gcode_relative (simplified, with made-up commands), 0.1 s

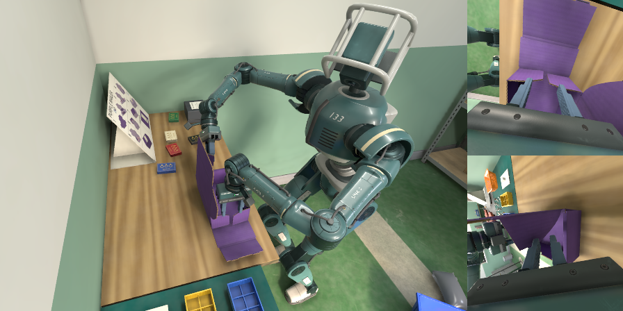R 493 -114 140, 14 72 -68, 18 -70 -70, 20. L 472 106 83, 2 -1 -100, 100 -1 2, 50. Base. Camera 697 683 832, -27 -73 -63, -95 30 6

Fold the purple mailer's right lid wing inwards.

T1 G91 G1 X0.1 Y1.4 Z0.1 A0.0 B0.0 C0.0 S20.5
T2 G91 G1 X0.0 Y0.0 Z0.0 A0.0 B0.0 C0.0 S55.4
